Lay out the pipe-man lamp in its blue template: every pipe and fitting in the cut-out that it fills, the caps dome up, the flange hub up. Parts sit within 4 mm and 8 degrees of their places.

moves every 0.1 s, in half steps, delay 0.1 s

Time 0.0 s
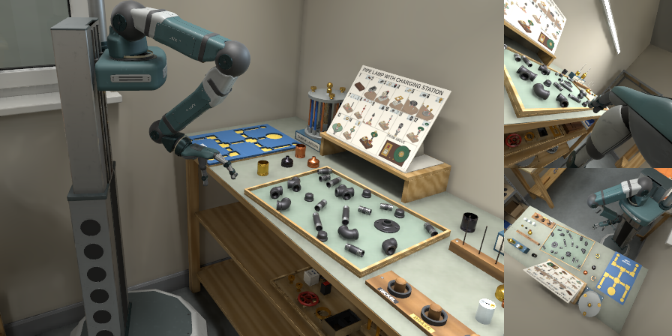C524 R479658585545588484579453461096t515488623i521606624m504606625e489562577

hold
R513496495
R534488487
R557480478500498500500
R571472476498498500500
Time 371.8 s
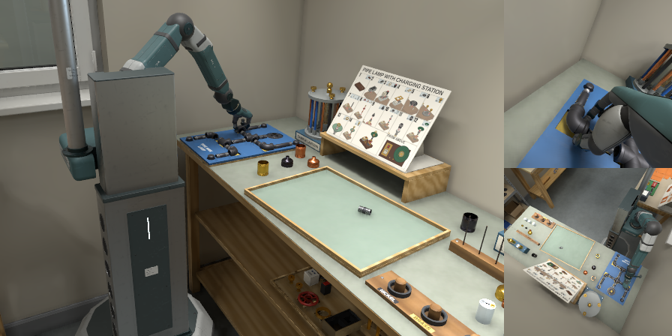C524 R494674747490596527589497545013t517527624i516566626m507545562e439556678

Rt501513497i501486496
Rt500505499i500495499
R500498500t500499500i500501500
Rt500497500i500503500
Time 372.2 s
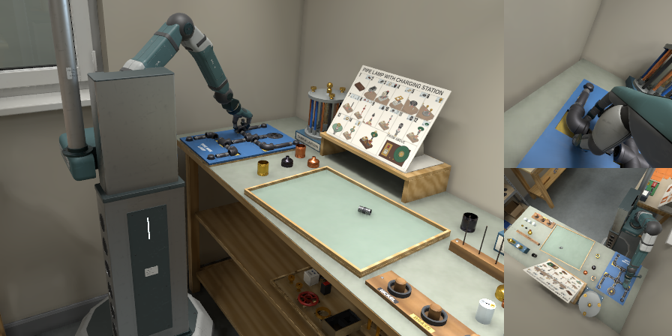C524 R494674747490596527589497545014t517526625i516567626m507545562e439556678

Rt500495500i500505500
Rt500494500i500506500m500499505
Rt499496500m500498507
Ri499502500m500499508
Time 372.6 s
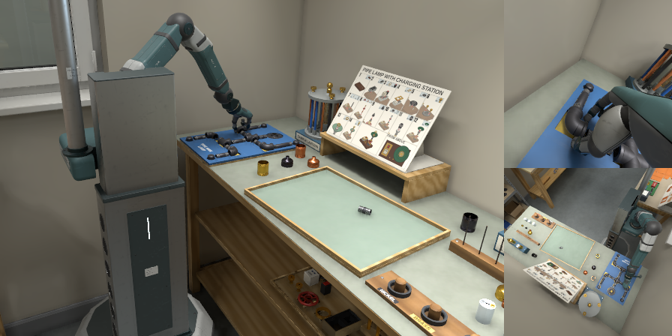C524 R494674747490596527589497545022t516521625i516573626m507544565e439556678

Rt499500500m500500506
Rm500500505
R500494500
R500474500
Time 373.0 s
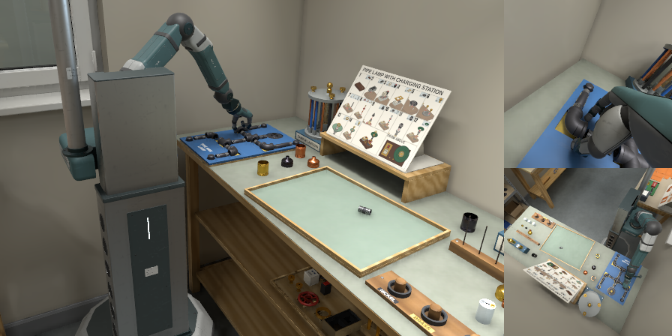C524 R494674747490596527589497545023t515520625i515574626m507543573e439556678

R500450500
R500436500
R500436500
R500460500
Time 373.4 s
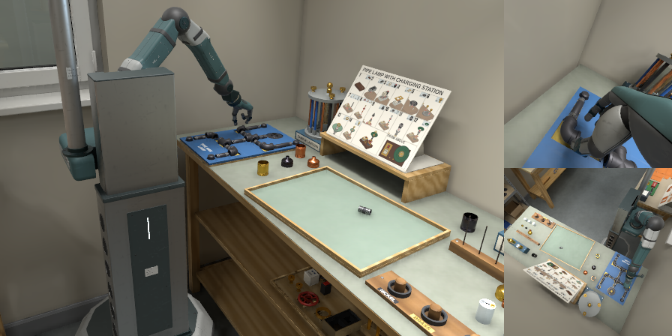C524 R494664747490596527589497545023t515520625i515574626m507543574e435551674

R500486500498500501500
hold
R500500500
hold
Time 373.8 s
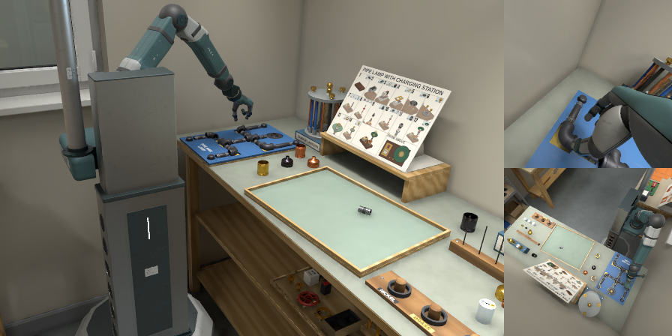C524 R494660747489596526589498545023t515520625i515574626m507543574e434548672

hold
hold
R498500501
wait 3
B499500500
B496500500
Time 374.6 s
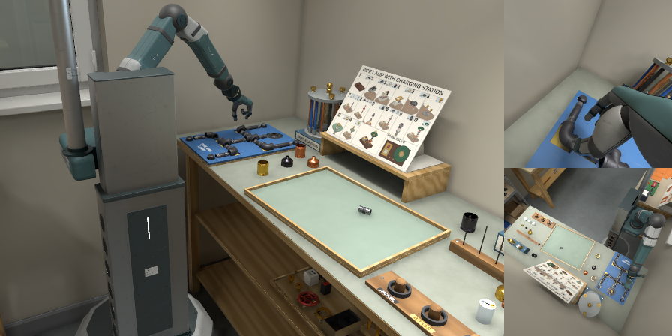C524 R494660747489596526589498545023t515520625i515574626m507543574e433548672

B490500500
B485500500
B480500500
B475500500
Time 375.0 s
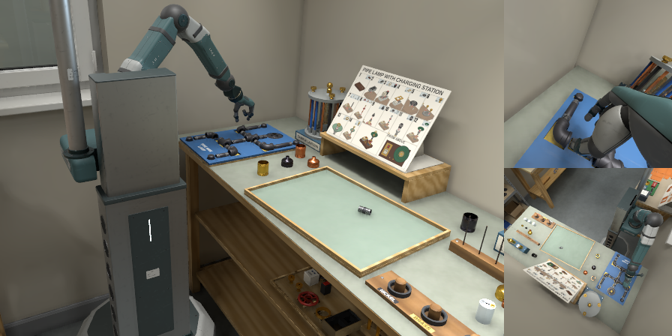C524 R496660743489596526589498545023t515520625i515574626m507543574e435548669

B470500500
B465500500
B461500499
B457500499
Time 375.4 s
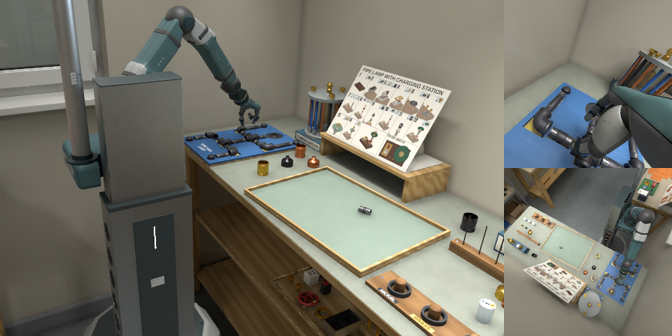C524 R502660732489596526589498545023t515520625i515574626m507543574e441548659

B452500499
B448500500
B444500500
B441500500
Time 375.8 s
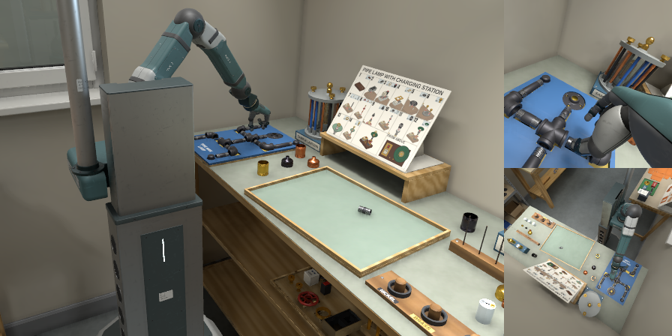C524 R513660713489596526589498545023t515520625i515574626m507543574e451548641

B438500499
B435500499
B432500499
B430500500
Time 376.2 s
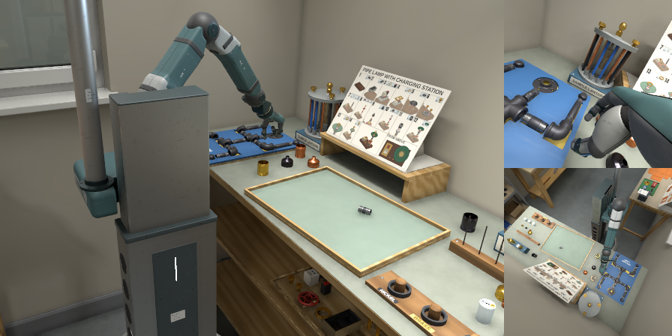C524 R526660690489596526589498545023t515520625i515574626m507543574e464548618

B428500500
B427500500
B425500499
B424500499
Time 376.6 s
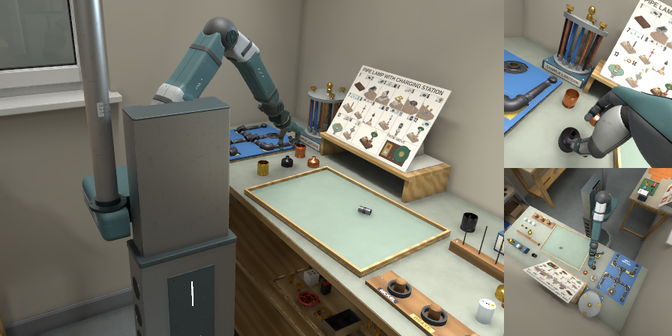C524 R541660663489596526589498545023t515520625i515574626m507543574e479548592

B423500499
B424500500
B424500500
B424500500
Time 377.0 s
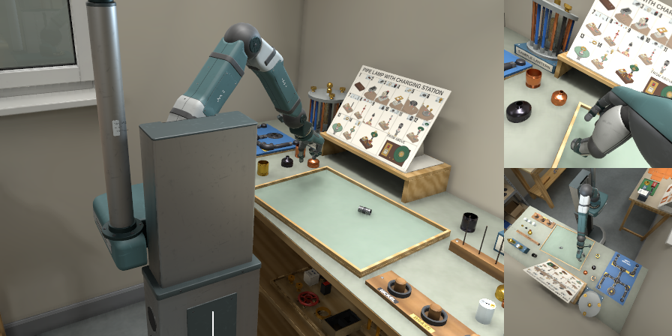C524 R557660634489596526589498545023t515520625i515574626m507543574e495548563

B424500499
B426500499
B427500499
B429500500
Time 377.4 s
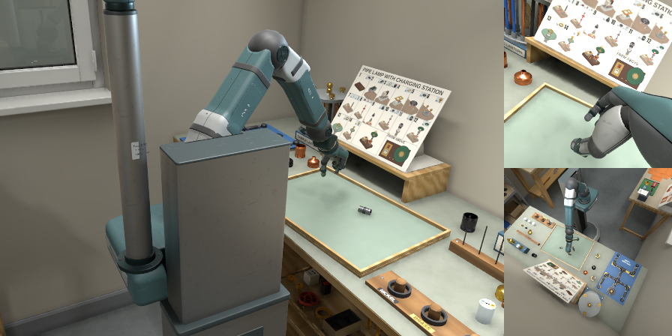C524 R573660606489596526589498545023t515520625i515574626m507543574e511548535

B431500500
B434500499
B437500499
B440500499
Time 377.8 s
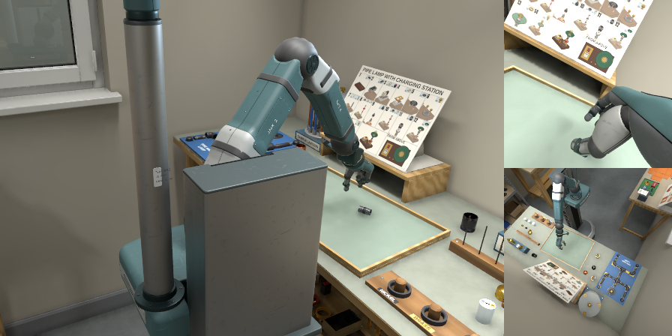C524 R588660581489596526589498545023t515520625i515574626m507543574e525548509

B443500500
B447500500
B451500500
B455500500
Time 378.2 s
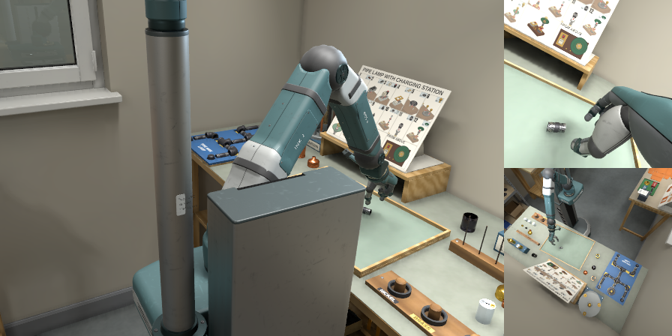C524 R599660560489596526589498545023t515520625i515574626m507543574e537548488

B459500500
B463500500
B467500499
B473500499
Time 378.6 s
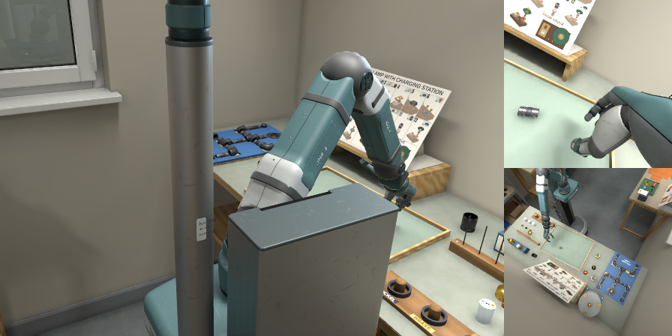C524 R607660545489596526589498545023t515520625i515574626m507543574e546548472

B478500500
B483500500
B488500500
B493500500
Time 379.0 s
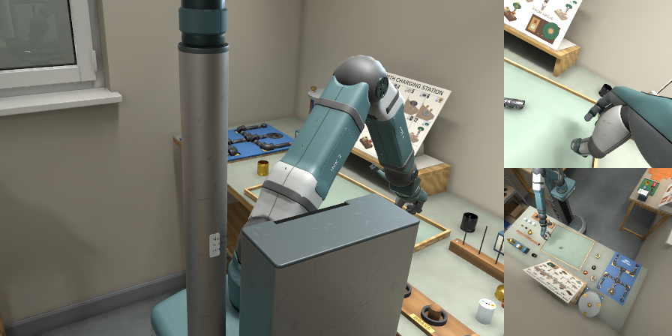C524 R612660537489596526590498544023t515520625i515574626m507543574e551548464

hold
hold
hold
hold
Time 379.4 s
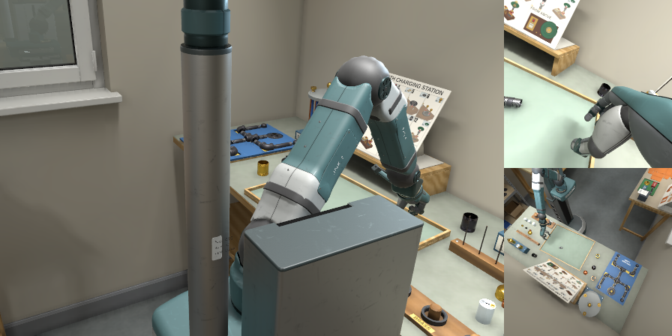C524 R612660536489596526590498544023t515520625i515574626m507543574e552548462

R491500524497492497500
R481498551493482495500
R473500575490476495500
R469500586489472494500
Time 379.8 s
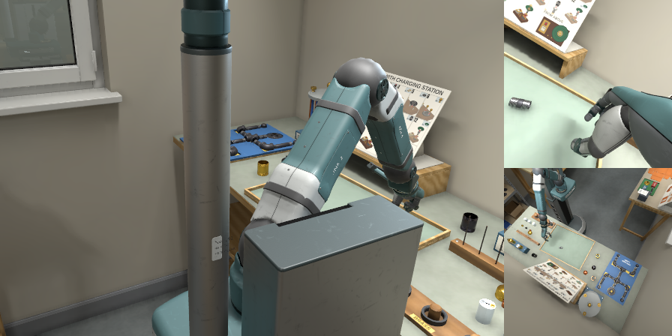C524 R610660543489597522585497552023t515520625i515574626m507543574e551550464

R465500593488468492500
R464498596488468492500
R465498590491472492500
R468498579492474494500
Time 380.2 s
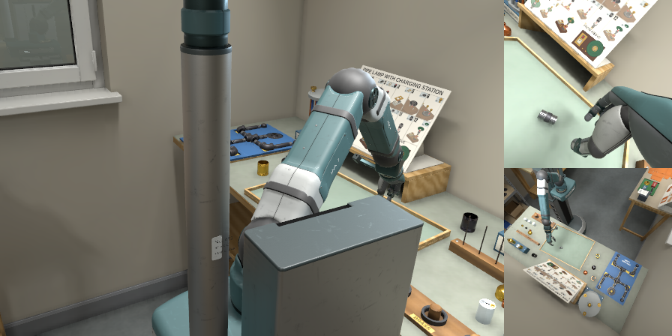C524 R603660562491599511571499570023t515520625i515574626m507543574e550556473

R472498568493478495500
R478500557495482494500
R485500534497490497500
R494500511
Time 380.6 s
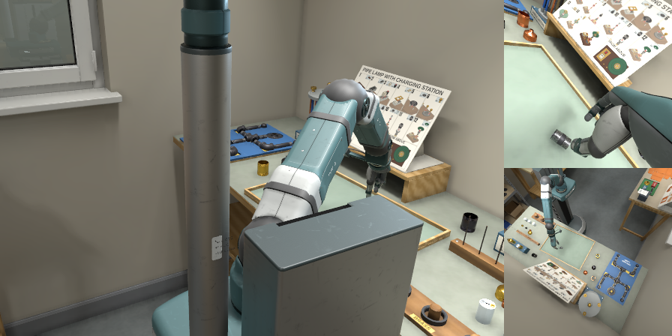C524 R598660575494600505560500580023t515520625i515574626m507543574e548563481

hold
hold
R489522496500498500500t500501500i500498500
R481544493t500506499i501493499
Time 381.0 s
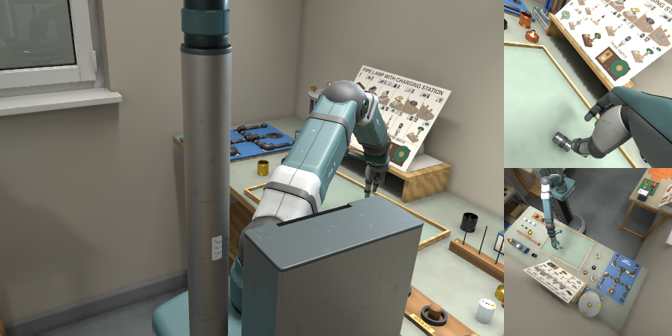C524 R598660575493600505560500580023t515520625i515574626m507543574e548564482

R483554493t500501500i500498500
R495554497t500507499i501493499m500500499
R499546499t499500500i500501500m500500501
R500534500
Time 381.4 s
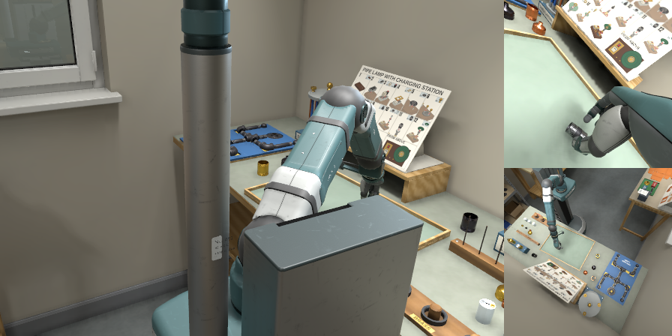C524 R595672574493600504559501581015t515525624i516568625m507543573e548568484

R500518500t500498500i499503500
hold
hold
hold
Rt500504500i500496500
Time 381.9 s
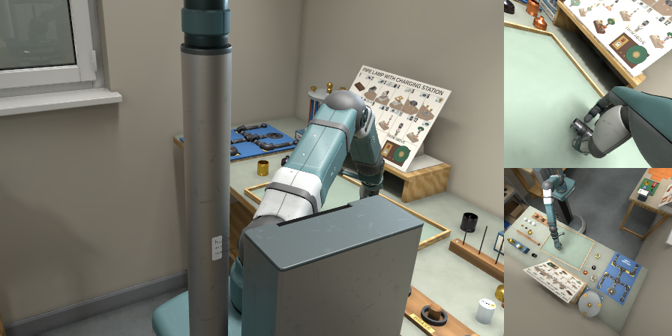C524 R595675574493600504559500581018t515524624i515570625m507543574e549570485

hold
Ri500496500
Rt500503500i500496500
Rt500503500i500496500
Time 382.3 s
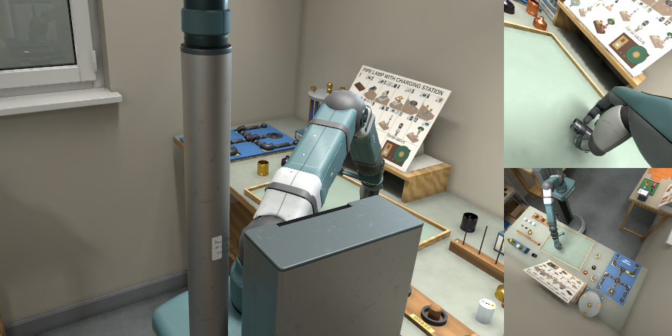C524 R595675574493600504559500581012t515527624i515566625m507543574e549570485

Ri500496500
Rt500503500i501496500
Rt500503500i501495500
Rt500501500i500498500
